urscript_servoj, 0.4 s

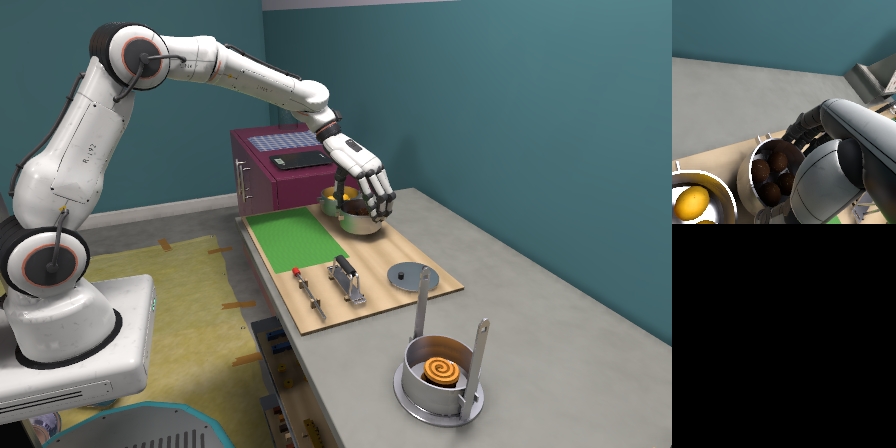R joints -28 29 83 -61 73 71, 702 199 72, 0 0 -100, 69 -72 0, 102, tips 21 8 177, 30 131 178, 5 131 178, -18 127 172, -39 129 154. Torso joints 374. Base. Camera 348 -704 508, 27 85 -45, 95 -30 0
servoj([-0.4814, 0.5104, 1.4545, -1.0636, 1.2756, 1.2451])
rq_move(64)
set_thumb([0.021, 0.008, 0.177])
set_index([0.030, 0.131, 0.178])
set_middle([0.005, 0.131, 0.178])
set_ring([-0.018, 0.127, 0.172])
set_little([-0.039, 0.129, 0.154])
set_torso([0.374])
set_base([0.000, 0.000, 0.0000])

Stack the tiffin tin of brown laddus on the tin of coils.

servoj([-0.4794, 0.4533, 1.3269, -1.0747, 1.4481, 1.0527])
rq_move(92)
set_thumb([0.022, 0.033, 0.176])
set_index([0.029, 0.115, 0.179])
set_middle([0.005, 0.123, 0.177])
set_little([-0.039, 0.130, 0.154])
set_base([0.000, 0.000, 0.0001])
